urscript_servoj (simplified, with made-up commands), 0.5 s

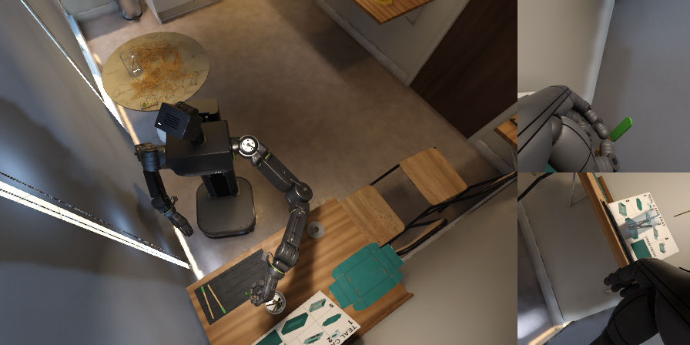R joints -45 24 0 135 -134 35 124, 301 -171 797, 45 4 -89, 56 77 32, 81, tips 13 -10 103, 18 89 104, 3 90 105, -11 90 102, -24 88 86. L joints 69 43 -48 81 88 -43 42, 673 145 1162, 15 -84 -52, -98 -5 -20, 0, tips 14 -30 90, 16 -44 91, 6 -37 57, -8 -35 50, -18 -33 46. Torso joints 724. Base. Camera 676 181 2205, -42 5 -91, 13 99 0
right: servoj([-0.7768, 0.4257, 0.0045, 2.3646, -2.3418, 0.6027, 2.1637])
right: rq_move(0)
right: set_thumb([0.013, -0.010, 0.103])
right: set_index([0.018, 0.089, 0.104])
right: set_middle([0.003, 0.090, 0.105])
right: set_ring([-0.011, 0.090, 0.102])
right: set_little([-0.024, 0.088, 0.086])
left: servoj([1.2114, 0.7434, -0.8438, 1.4215, 1.5413, -0.7435, 0.7413])
left: rq_move(255)
left: set_thumb([0.014, -0.030, 0.090])
left: set_index([0.016, -0.044, 0.091])
left: set_middle([0.006, -0.037, 0.057])
left: set_ring([-0.008, -0.035, 0.050])
left: set_little([-0.018, -0.033, 0.046])
set_torso([0.724])
set_base([0.000, 0.000, 0.0000])

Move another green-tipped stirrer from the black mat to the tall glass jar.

right: servoj([-0.7765, 0.4260, 0.0036, 2.3625, -2.3413, 0.6010, 2.1624])
left: servoj([1.1064, 0.7523, -0.7028, 1.1974, 1.7629, -0.6518, 0.7186])
left: set_thumb([0.015, -0.031, 0.090])
left: set_index([0.016, -0.042, 0.090])
set_base([0.000, 0.000, 0.0001])
